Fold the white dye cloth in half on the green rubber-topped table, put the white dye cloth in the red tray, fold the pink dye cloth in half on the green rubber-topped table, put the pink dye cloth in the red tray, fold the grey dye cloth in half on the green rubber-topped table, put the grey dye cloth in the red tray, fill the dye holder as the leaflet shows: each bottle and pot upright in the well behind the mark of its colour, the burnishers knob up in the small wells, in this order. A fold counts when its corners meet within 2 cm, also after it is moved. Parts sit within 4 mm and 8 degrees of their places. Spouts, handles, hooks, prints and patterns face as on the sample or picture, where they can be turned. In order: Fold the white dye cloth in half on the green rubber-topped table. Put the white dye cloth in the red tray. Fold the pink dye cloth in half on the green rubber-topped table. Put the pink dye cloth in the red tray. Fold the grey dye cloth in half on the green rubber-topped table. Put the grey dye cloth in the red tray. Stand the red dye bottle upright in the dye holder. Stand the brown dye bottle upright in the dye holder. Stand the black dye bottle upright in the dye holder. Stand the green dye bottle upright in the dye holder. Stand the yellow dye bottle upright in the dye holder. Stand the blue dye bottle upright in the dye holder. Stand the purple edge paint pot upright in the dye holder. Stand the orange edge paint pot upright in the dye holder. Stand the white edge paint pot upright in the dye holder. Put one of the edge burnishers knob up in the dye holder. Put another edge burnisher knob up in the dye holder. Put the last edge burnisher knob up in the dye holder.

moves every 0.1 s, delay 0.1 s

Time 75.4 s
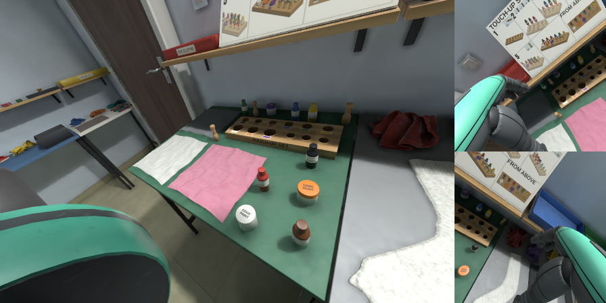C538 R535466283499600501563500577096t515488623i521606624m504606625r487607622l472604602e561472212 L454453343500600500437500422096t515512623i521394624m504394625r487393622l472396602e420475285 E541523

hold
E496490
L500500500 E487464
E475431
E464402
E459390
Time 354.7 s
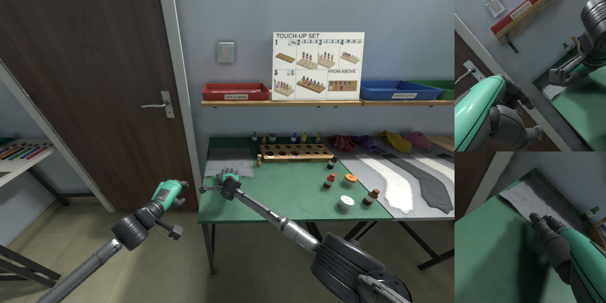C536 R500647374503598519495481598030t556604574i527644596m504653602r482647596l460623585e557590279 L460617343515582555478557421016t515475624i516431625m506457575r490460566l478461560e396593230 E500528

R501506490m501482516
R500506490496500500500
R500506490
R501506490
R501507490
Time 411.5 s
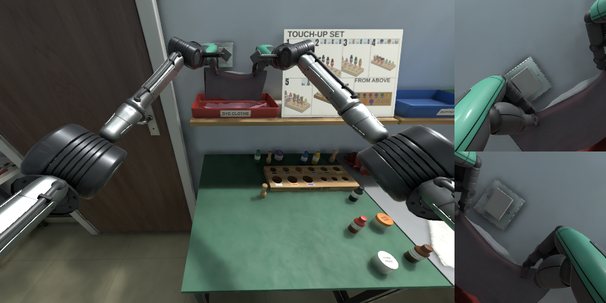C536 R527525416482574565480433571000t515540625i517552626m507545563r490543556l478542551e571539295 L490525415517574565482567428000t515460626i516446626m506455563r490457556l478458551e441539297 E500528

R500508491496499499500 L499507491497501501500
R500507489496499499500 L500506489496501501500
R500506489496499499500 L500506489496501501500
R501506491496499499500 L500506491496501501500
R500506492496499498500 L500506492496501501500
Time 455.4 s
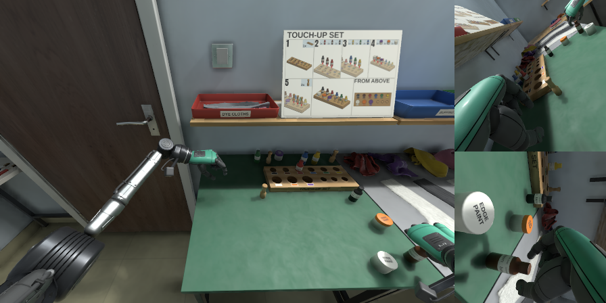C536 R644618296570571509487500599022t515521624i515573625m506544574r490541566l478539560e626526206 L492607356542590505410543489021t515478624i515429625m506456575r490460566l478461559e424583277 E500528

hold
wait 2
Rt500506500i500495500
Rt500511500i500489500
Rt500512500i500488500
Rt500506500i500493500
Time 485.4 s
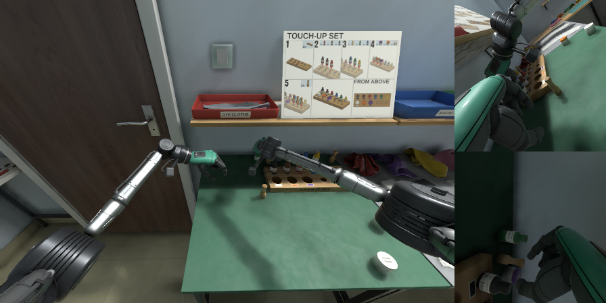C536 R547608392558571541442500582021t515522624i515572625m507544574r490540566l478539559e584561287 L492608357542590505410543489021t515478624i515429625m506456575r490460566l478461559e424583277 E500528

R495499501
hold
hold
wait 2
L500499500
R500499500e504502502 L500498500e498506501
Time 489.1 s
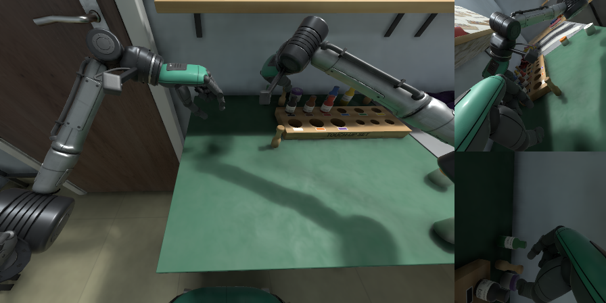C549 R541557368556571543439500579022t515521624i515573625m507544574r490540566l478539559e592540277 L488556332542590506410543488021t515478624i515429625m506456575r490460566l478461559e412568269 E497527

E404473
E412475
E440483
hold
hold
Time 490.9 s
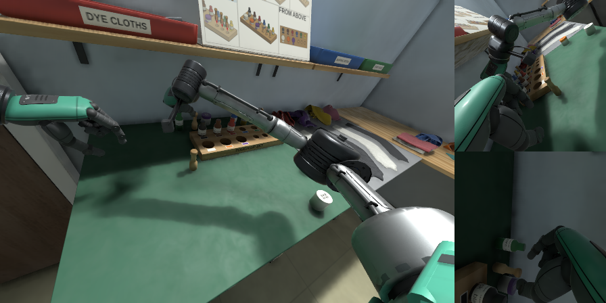C538 R476559377531571564410500543022t515521624i515573625m507544574r490540566l478539559e562542314 L446558319536590523424543451021t515478624i515429625m506456575r490460566l478461559e404570229 E472520

R497500504500499500500
R497500504
R497500505500499500500
R497500505500498500500
R497501504
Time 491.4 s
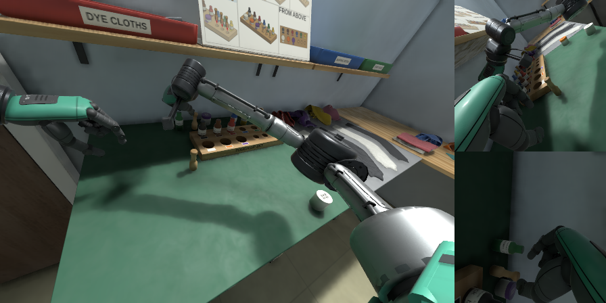C538 R474559379530571564409501542022t515521624i515573625m507544574r490540566l478539559e560542314 L446558319536590523424543451021t515478624i515429625m506456575r490460566l478461559e404570229 E472520

R497501504
R497501504501499500500
R497500505501498500500
R497501505
R497501504500499501500
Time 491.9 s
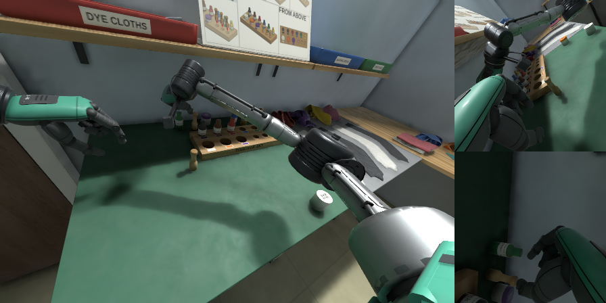C538 R472560382528570565408500539022t515521624i515573625m507544574r490540566l478539559e558542314 L446558319536590523424543451021t515478624i515429625m506456575r490460566l478461559e404570229 E472520

R497501504500498501500
R497501504
R497501504500499500500
R497501504500499500500
R497501504500499500500
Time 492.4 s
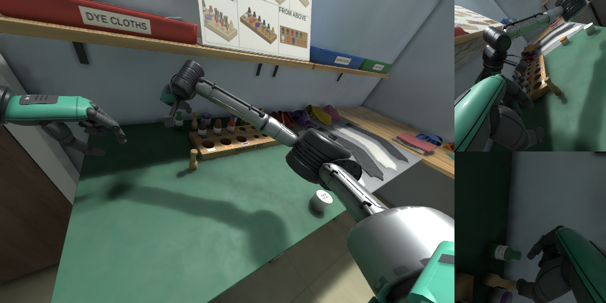C538 R471561384526571566407500537022t515521624i515573625m507544574r490540566l478539559e557542314 L446558319536590523424543451021t515478624i515429625m506456575r490460566l478461559e404570229 E472520

R497501504500498500500
R497501504
R497501504
R497501504500499500500
R497501504
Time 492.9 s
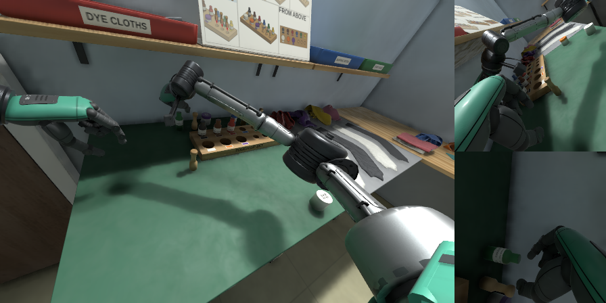C538 R469561386525571566407500536022t515521624i515573625m507544574r490540566l478539559e555542314 L446558319536590523424543451021t515478624i515429625m506456575r490460566l478461559e404570229 E472520

R497501504
R497501504501499500500
R497501504
R497502504
R497502504
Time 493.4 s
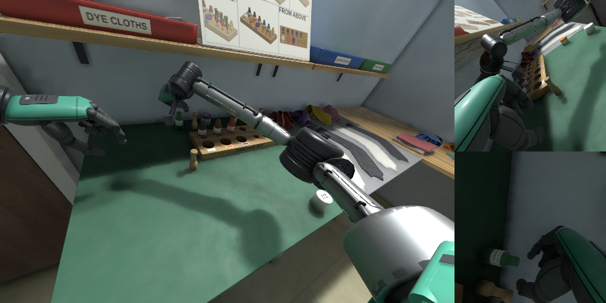C538 R467562389524570567406500534022t515521624i515573625m507544574r490540566l478539559e553542314 L446558319536590523424543451021t515478624i515429625m506456575r490460566l478461559e404570229 E472520

R497502504
R497502504
R497503504
R497503503
R498502502
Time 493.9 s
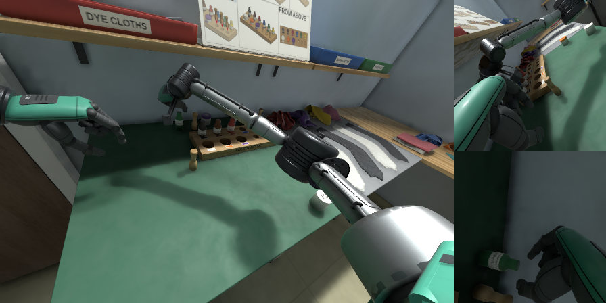C538 R466564391524570567406500534022t515521624i515573625m507544574r490540566l478539559e550543314 L446558319536590523424543451021t515478624i515429625m506456575r490460566l478461559e404570229 E472520

R499501501
hold
hold
R500499500
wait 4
R500501500
R500502500
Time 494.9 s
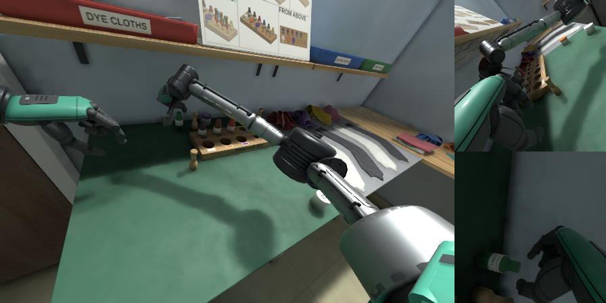C538 R465564392524570567406500534022t515521624i515573625m507544574r490540566l478539559e550543314 L446558319536590523424543451021t515478624i515429625m506456575r490460566l478461559e404570229 E472520

R501504499499500500500
R501505499
R501505500
R500505500
R500505499
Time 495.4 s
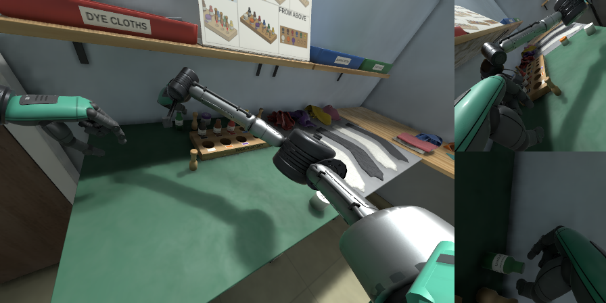C538 R465567392524571566406500534022t515521624i515573625m507544574r490540566l478539559e550544314 L446558319536590523424543451021t515478624i515429625m506456575r490460566l478461559e404570229 E472520

R500505499
R501505500
R501504500
hold
R500501499
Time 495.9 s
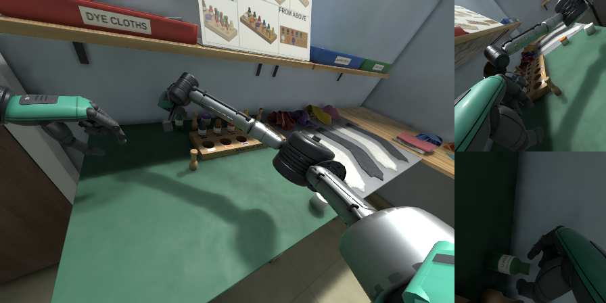C538 R465570392524571566406500534022t515521624i515573625m507544574r490540566l478539559e550545314 L446558319536590523424543451021t515478624i515429625m506456575r490460566l478461559e404570229 E472520

hold
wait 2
Rt500503500i500496500
Rt500509500i500490500
Rt499511500i500489500
Rt500510500i501489500
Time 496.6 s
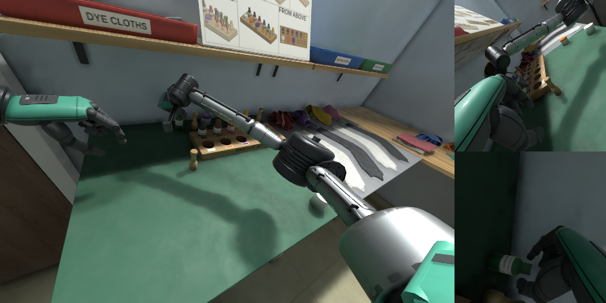C538 R465570392524571566406500534014t515526624i515567625m507544574r490540566l478539559e550545314 L446558319536590523424543451021t515478624i515429625m506456575r490460566l478461559e404570229 E472520

Rt500508500i501495500
Rt500498500i500498499
Rt500502499i500495498m500500499r500500499
Rt501507497i501490496m500500497r500500497l501500498
Rt501511497i501490497
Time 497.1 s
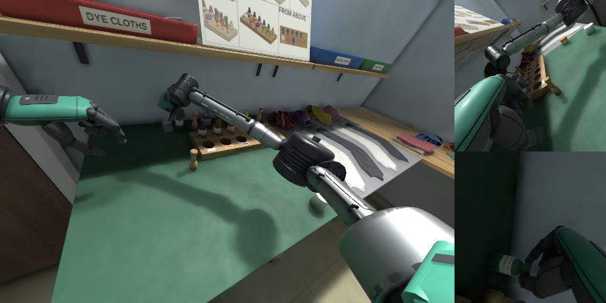C538 R465570392524571566406500534007t515530624i516561625m507544574r490540565l478539559e550545314 L446558319536590523424543451021t515478624i515429625m506456575r490460566l478461559e404570229 E472520

Rm500500497r500500497l501501497
Rt501511497i501491498m500500497r500500497
Rm500500497l500500498
Rm500500497r500500497l500500498
hold
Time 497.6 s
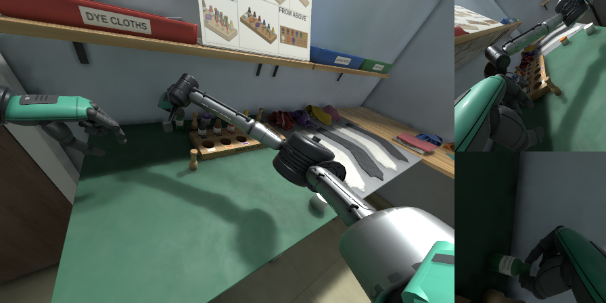C538 R465570392524571566406500534006t515531624i516560625m507544569r491540561l479540555e550545314 L446558319536590523424543451021t515478624i515429625m506456575r490460566l478461559e404570229 E472520

Rm500500497r499500497l500501498
R500499500
R500497499m500500497r500501498l500501498
R499494497
R499489495m500500497r500501499l500501498
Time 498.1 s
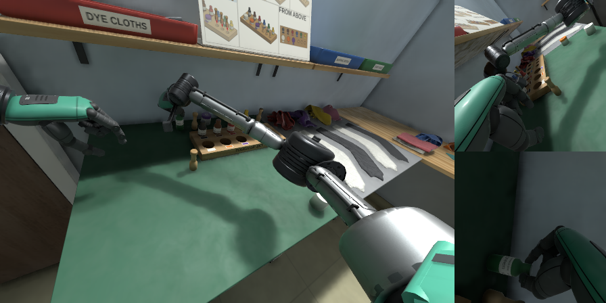C538 R465569391524571566406500534006t515531624i516560625m507544565r490541557l478541552e550545314 L446558319536590523424543451021t515478624i515429625m506456575r490460566l478461559e404570229 E472520

R500487492
R502487488500501500500m500501498r499501499e506493502
R505488484500502500500
R507489480500502500500
R508491476500502500500r500502499
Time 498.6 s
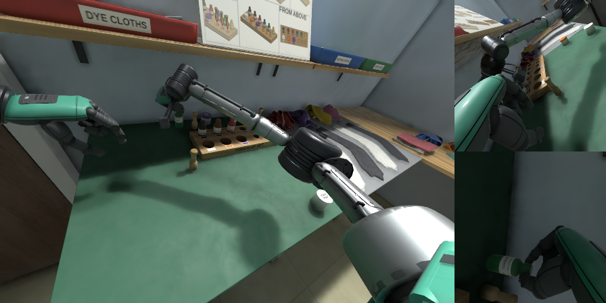C538 R466563385525571566407500536006t515531624i516560625m507545562r490542556l478542551e553543314 L446558319536590523424543451021t515478624i515429625m506456575r490460566l478461559e404570229 E472520

R509493474500502500500
R511494475499502500500
R511494476499502500500
R510495477500502500500
R510495479500503500500
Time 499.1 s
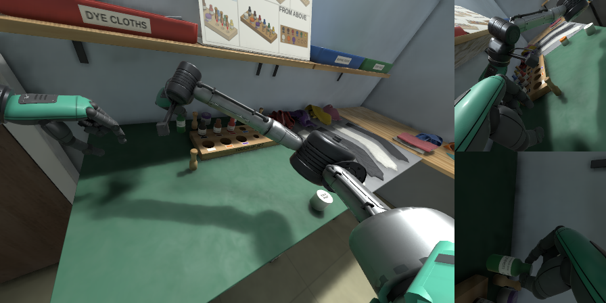C538 R471560372527571565408499538006t515531624i515560625m507545562r490543556l478542551e560543314 L446558319536590523424543451021t515478624i515429625m506456575r490460566l478461559e404570229 E472520

R512496482500503500500
R517496486500504499500
R521497488499504499500e517496498
R525497490499504500500
R528497492500504500500
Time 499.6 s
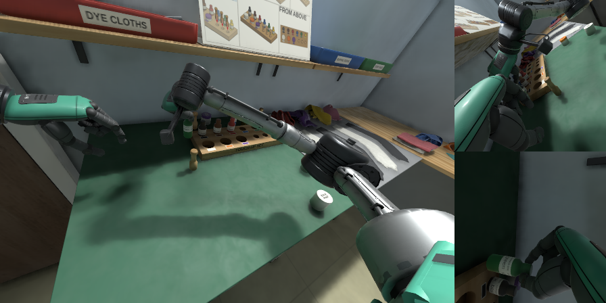C538 R481558364531571563410500545006t515531624i515560625m507545562r490543556l478542551e570542312 L446558319536590523424543451021t515478624i515429625m506456575r490460566l478461559e404570229 E472520

R529497495500504500500
R528497498500503500500
R526498502499503499500
R524499505499504499500
R521499507500504500500
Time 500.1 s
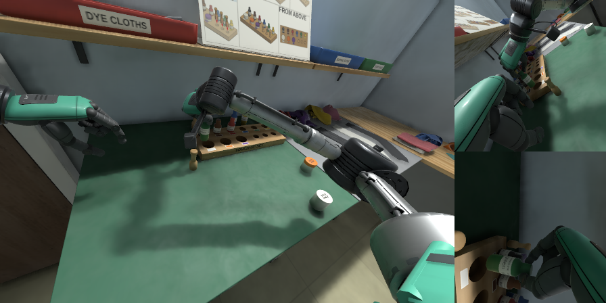C538 R496557363535571561413500550006t515531624i515560625m507545562r490543556l478542551e581542309 L446558319536590523424543451021t515478624i515429625m506456575r490460566l478461559e404570229 E472520

R520500509500504500500
R521500510500504500500
R522499511500504500500
R523499511500504500500
R523499511500504500500e515494493
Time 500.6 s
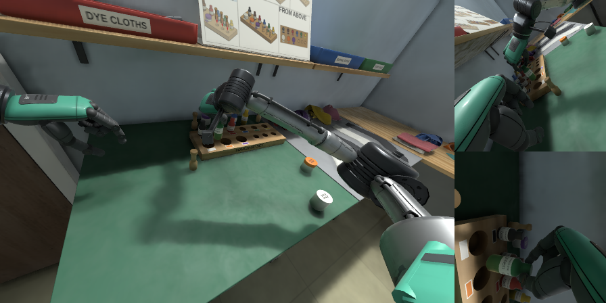C538 R506557368539571559417500555006t515531624i515560625m507545562r490543556l478542551e586542307 L446558319536590523424543451021t515478624i515429625m506456575r490460566l478461559e404570229 E472520

R523500511500503500500
R523499512500503500500
R523500512500504500500
R523500512500504500500
R523500511500504500500
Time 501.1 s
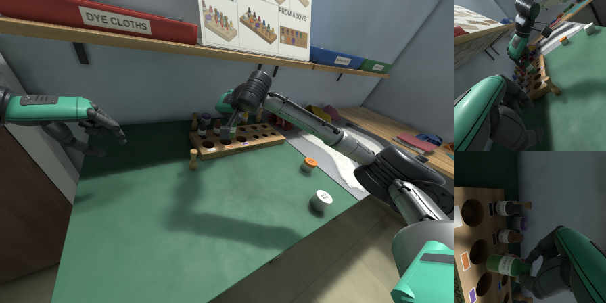C538 R520558375543571556421500561006t515531624i515560625m507545562r490543556l478542551e595540302 L446558319536590523424543451021t515478624i515429625m506456575r490460566l478461559e404570229 E472520

R524499511500504499500
R523499512500503499500
R522499512500503500500
R521499511500504500500
R520499510501504500500
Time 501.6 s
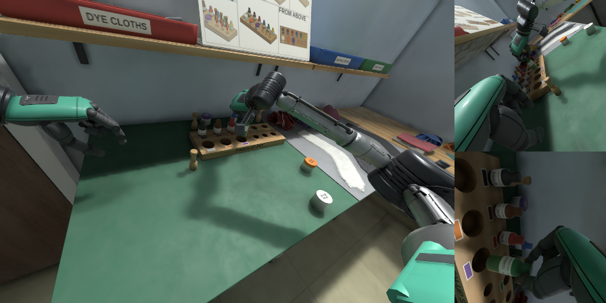C538 R531557380546571553425500566006t515531624i515560625m507545562r490543556l478542551e599539300 L446558319536590523424543451021t515478624i515429625m506456575r490460566l478461559e404570229 E472520

R518500510501503500500
R518500512500502500500
R516500514500502500500
R514501517
R512502520500501500500
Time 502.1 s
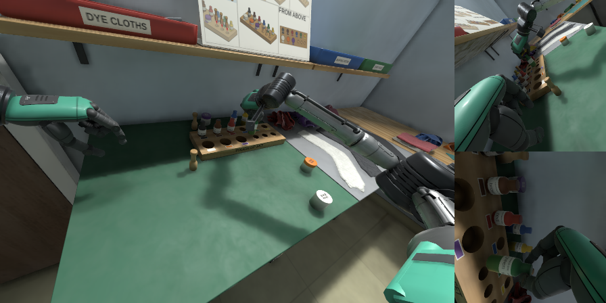C538 R541558388549571551428500570006t515531624i515560625m507545562r490543556l478542551e601539298 L446558319536590523424543451021t515478624i515429625m506456575r490460566l478461559e404570229 E472520

R510502523
R508501524500501500500
R507501524e491499507
R505502522
R504502519501501500500
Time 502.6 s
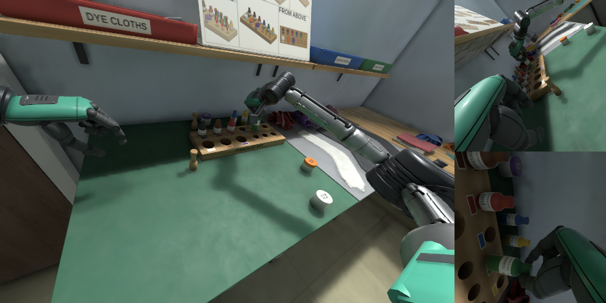C538 R545559400550571550429501571006t515531624i515560625m507545562r490543556l478542551e597539301 L446558319536590523424543451021t515478624i515429625m506456575r490460566l478461559e404570229 E472520

R503501515
R502500511
R501500507500500500500t502510497i502490496
R501500504
hold
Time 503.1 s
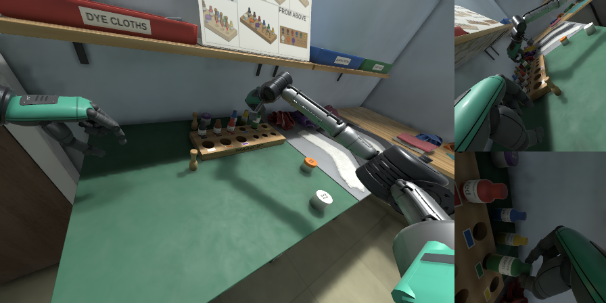C538 R546560405550571549430500571006t515531624i516560625m507545562r490543556l478542551e594540303 L446558319536590523424543451021t515478624i515429625m506456575r490460566l478461559e404570229 E472520

hold
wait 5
R500500500
R501502501499500499500
R501503501
R500504500
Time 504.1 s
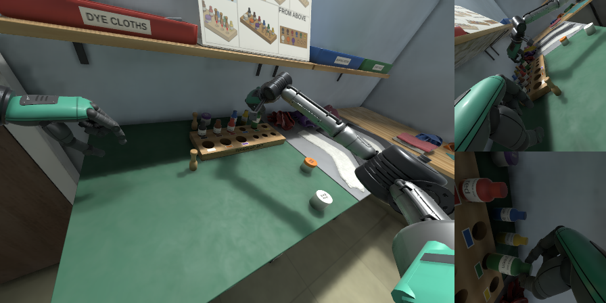C538 R547560406551571549430501571006t516531624i516560625m507545562r490543556l478542551e594540303 L446558319536590523424543451021t515478624i515429625m506456575r490460566l478461559e404570229 E472520

R500504499
R500504499
R500505500
R500505500
R500505500
